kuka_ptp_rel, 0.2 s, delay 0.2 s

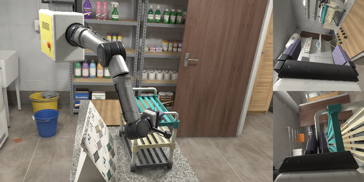R joints 63 95 -147 61 -113 -98 122, 189 -752 1103, 94 33 1, 1 1 -100, 12. L joints 91 46 -136 82 -159 -78 -46, 488 223 1132, -26 -97 1, 0 -1 -100, 94. Torso joints 676. Base. Camera -472 -1487 1567, 55 77 -34, 83 -56 7

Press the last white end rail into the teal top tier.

R: PTP_REL {A1 -4.44, A2 -0.89, A3 2.56, A4 -0.59, A5 1.55, A6 -1.48, A7 -0.30}
R: GRIP(31.6)
L: PTP_REL {A1 0.04, A2 0.05, A3 -0.01, A4 0.19, A5 0.01, A6 0.10, A7 -0.01}
